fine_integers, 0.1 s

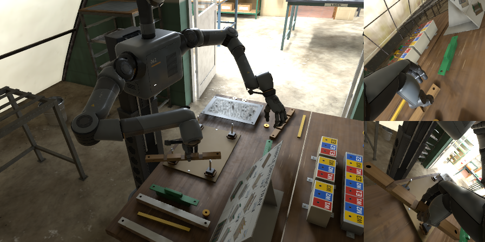R 383 -177 135, 1 0 -100, -62 78 -1, 22, tips 17 27 124, 25 65 125, 6 65 124, -14 65 121. L 554 297 92, 0 -1 -100, -92 38 0, 44, tips 17 -17 124, 26 -77 125, 6 -77 125, -15 -77 121. Base. Camera 920 -827 893, -54 62 -57, 78 62 -6
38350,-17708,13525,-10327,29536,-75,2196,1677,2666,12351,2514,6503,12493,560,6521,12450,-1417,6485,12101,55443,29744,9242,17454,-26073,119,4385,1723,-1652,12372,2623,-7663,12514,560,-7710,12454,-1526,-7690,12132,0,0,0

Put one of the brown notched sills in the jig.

36131,-14771,14341,-12692,28651,50,707,1990,5787,11183,2316,4524,11791,560,5711,12167,-1423,6113,12007,55830,34875,9014,19071,-24919,110,4373,1727,-1662,12374,2608,-7702,12511,560,-7796,12497,-1539,-7625,12129,-25,0,0
